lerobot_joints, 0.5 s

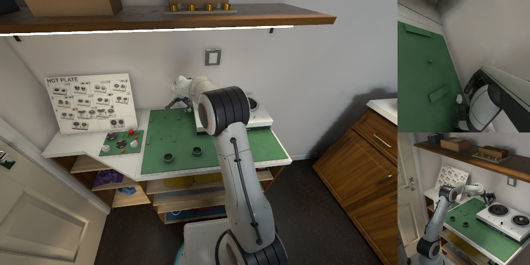R joints -14 36 79 -35 29 -6, 828 129 25, 17 -37 -91, 90 43 0, 19, tips 24 38 155, 24 95 157, 8 61 105, -14 57 94, -30 56 84. Torso joints 443. Base. Head -7 46. Camera 22 148 631, 69 -8 -72, -12 -99 0
{"j1.pos": -13.6, "j2.pos": 36.3, "j3.pos": 79.3, "j4.pos": -35.1, "j5.pos": 29.0, "j6.pos": -6.1, "grip.pos": 14, "thumb_x.pos": 24.0, "thumb_y.pos": 37.7, "thumb_z.pos": 154.6, "index_x.pos": 24.0, "index_y.pos": 95.1, "index_z.pos": 156.5, "middle_x.pos": 8.4, "middle_y.pos": 61.5, "middle_z.pos": 104.8, "ring_x.pos": -13.9, "ring_y.pos": 57.1, "ring_z.pos": 93.8, "little_x.pos": -30.0, "little_y.pos": 55.9, "little_z.pos": 84.3, "t1.pos": 443.5, "forward.pos": 0.0, "left.pos": 0.0, "turn_left.pos": 0.0, "pan.pos": -6.9, "tilt.pos": 45.8}

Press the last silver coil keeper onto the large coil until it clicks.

{"j1.pos": -13.6, "j2.pos": 37.1, "j3.pos": 79.8, "j4.pos": -36.0, "j5.pos": 27.4, "j6.pos": -4.4, "grip.pos": 14, "thumb_x.pos": 24.0, "thumb_y.pos": 37.6, "thumb_z.pos": 154.6, "index_x.pos": 23.8, "index_y.pos": 95.6, "index_z.pos": 156.6, "middle_x.pos": 8.3, "middle_y.pos": 61.6, "middle_z.pos": 105.0, "ring_x.pos": -14.0, "ring_y.pos": 56.5, "ring_z.pos": 93.8, "little_x.pos": -29.7, "little_y.pos": 55.9, "little_z.pos": 84.4, "t1.pos": 443.4, "forward.pos": 0.0, "left.pos": 0.0, "turn_left.pos": 0.0, "pan.pos": -6.9, "tilt.pos": 45.8}
